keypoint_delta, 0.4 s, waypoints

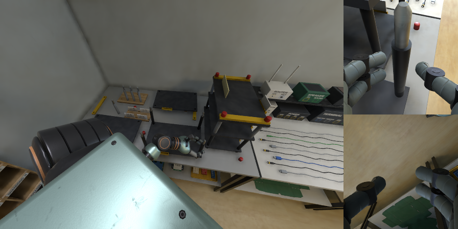R 344 730 -136, 17 98 -2, -61 12 78, 36, tips 0 -27 145, 12 26 147, -12 26 147. L 155 606 280, 86 50 12, 13 2 -99, 35, tips 0 27 145, 12 -25 146, -12 -26 146. Base. Head 40 50. Camera 1542, 0 77 64, 100 0 0

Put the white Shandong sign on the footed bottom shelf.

R500500500502499496497500503t500500500i500500500m500500500 L457468511494507501497506493t500498500i500502500m500502500 B500500500
